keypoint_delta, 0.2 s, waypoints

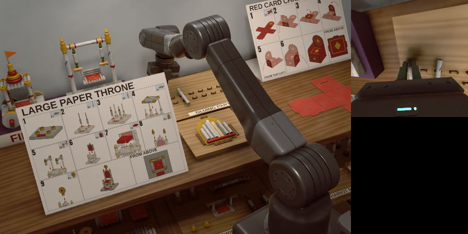R -119 817 1356, -20 98 -7, 92 21 34, 11. Base. Camera 1628, -4 56 82, 100 8 0

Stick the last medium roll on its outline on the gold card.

R501500500503501502495499499 B500500500
